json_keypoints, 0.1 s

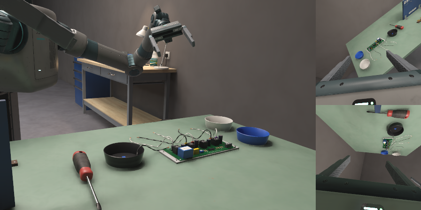R 410 -542 288, 81 23 -53, -30 95 -5, 128. L 604 86 278, 29 -84 -47, -94 -15 -31, 128. Camera 579 -981 286, -3 97 -22, 100 4 4
{"right": {"points": [312.4, -569.8, 352.2, 432.5, -612.6, 291.8, 387.6, -471.7, 284.4]}, "left": {"points": [569.0, 186.2, 333.7, 534.2, 74.7, 254.7, 673.0, 96.8, 300.9]}}

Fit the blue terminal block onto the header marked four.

{"right": {"points": [328.2, -568.6, 339.8, 449.7, -586.8, 278.1, 389.6, -467.3, 270.1]}, "left": {"points": [569.2, 185.6, 333.5, 534.3, 74.2, 254.5, 673.2, 96.2, 300.8]}}
